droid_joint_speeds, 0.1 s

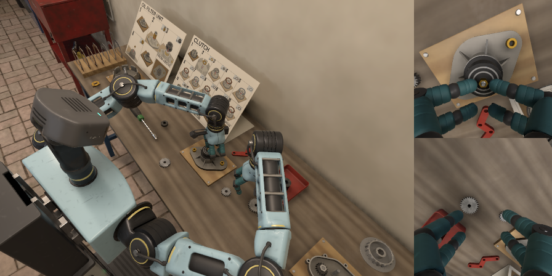R joints 144 70 -121 112 -67 103 97, 396 -318 140, 0 0 -100, -55 84 0, 55, tips 18 -36 131, 19 35 131, -19 35 131, -19 -35 131. L joints 111 -9 -103 60 -64 87 121, 474 -100 63, 0 0 -100, 57 82 0, 13, tips 19 15 109, 19 -15 109, -19 -14 109, -19 15 109. Torso joints 570. Base. Camera -21 -451 850, 51 40 -76, 66 -75 5

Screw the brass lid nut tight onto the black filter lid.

[0.01, -0.01, 0.01, -0.01, 0.01, 0.01, 0.00, 0.51, 0.000, 0.000, 0.000, 0.000, 0.000, 0.000, 0.000, 0.000, 0.000, 0.000, 0.000, 0.000, 0.12, 0.02, -0.16, 0.05, 0.20, -0.10, 0.36, 0.88, 0.000, 0.000, 0.000, 0.000, 0.000, 0.000, 0.000, 0.000, 0.000, 0.000, 0.000, 0.000, -0.006, 0.000, 0.000, 0.00]
